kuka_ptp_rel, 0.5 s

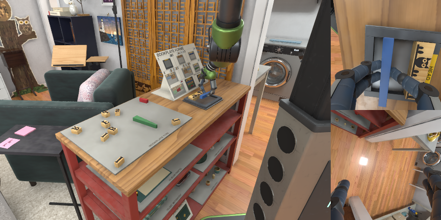R joints 18 -17 125 0 -110 0, 412 -330 221, 59 -19 -78, 75 -24 62, 126, tips 0 -75 146, 12 74 147, -12 74 147. L joints -20 17 63 -36 -67 -109, 563 110 62, -8 0 -100, 75 66 -6, 10, tips 0 14 144, 12 -14 146, -12 -14 146. Torso joints 836. Base. Camera -462 428 527, 87 -7 -48, -8 -100 0

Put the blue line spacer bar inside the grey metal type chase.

L: PTP_REL {A1 0.11, A2 1.08, A3 -4.65, A4 -0.86, A5 3.25, A6 1.65}
L: GRIP(0.0)
